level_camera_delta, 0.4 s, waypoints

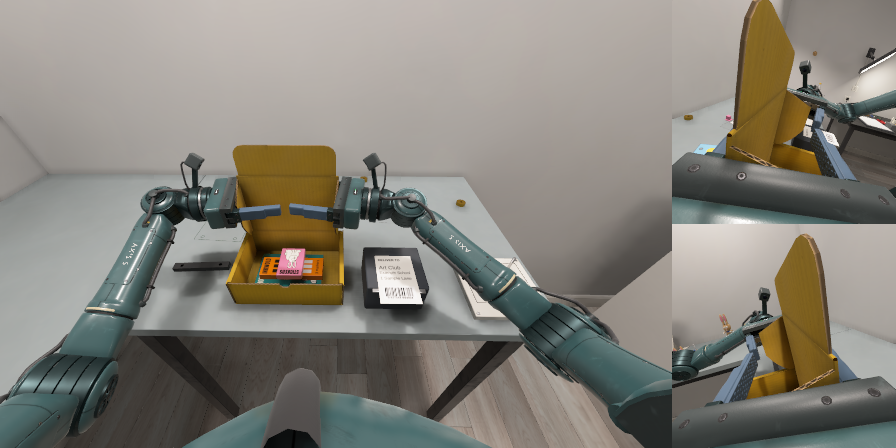R -68 299 424, -98 -1 17, 17 0 98, 74. L -123 302 426, 99 0 15, 15 0 -99, 74. Base. Head -7 41. Camera 489, 0 66 75, 100 0 0

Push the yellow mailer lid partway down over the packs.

R502502495507499500500 L502502497508503500489 B500500500 E500500
